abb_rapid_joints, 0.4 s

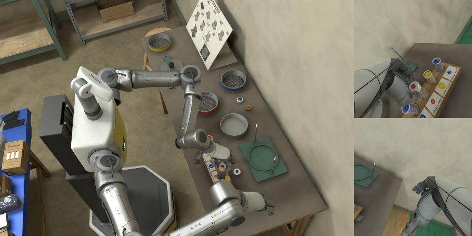R joints 75 94 -59 90 -87 66 -162, 622 -451 303, 0 0 -100, 100 0 0, 104, tips 9 -10 133, 25 112 135, 7 113 135, -11 113 131. L joints 84 18 -80 109 45 -89 96, 563 -166 114, 1 0 -100, -97 23 0, 24, tips 15 -31 134, 27 -70 135, 6 -71 135, -11 -47 60. Torso joints 649. Base. Camera 428 -920 1597, -2 58 -81, 99 -10 -10
T_ROB_R: MoveAbsJ [75.0,93.6,-59.2,90.1,-87.3,66.3,-162.4], vmax, fine, tool0;
T_ROB_R: g_MoveTo 103.7;
T_ROB_R: Set_thumb [8.8,-10.0,133.1];
T_ROB_R: Set_index [24.9,112.2,134.9];
T_ROB_R: Set_middle [6.5,112.7,135.3];
T_ROB_R: Set_ring [-11.4,113.1,131.3];
T_ROB_L: MoveAbsJ [83.6,17.6,-79.6,108.6,44.6,-88.7,95.6], vmax, fine, tool0;
T_ROB_L: g_MoveTo 23.7;
T_ROB_L: Set_thumb [15.4,-30.8,133.5];
T_ROB_L: Set_index [27.3,-70.3,135.1];
T_ROB_L: Set_middle [5.8,-71.3,134.7];
T_ROB_L: Set_ring [-10.7,-46.6,60.5];
Set_torso [649.1];
Set_base [0.0,0.0,0.0];

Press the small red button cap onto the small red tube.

T_ROB_L: MoveAbsJ [82.8,17.5,-80.3,108.3,43.7,-88.2,95.7], vmax, fine, tool0;
T_ROB_L: g_MoveTo 8.7;
T_ROB_L: Set_thumb [16.3,-66.7,118.6];
T_ROB_L: Set_index [23.3,-51.2,128.4];
T_ROB_L: Set_middle [5.8,-55.3,128.7];
T_ROB_L: Set_ring [-10.7,-46.7,60.5];
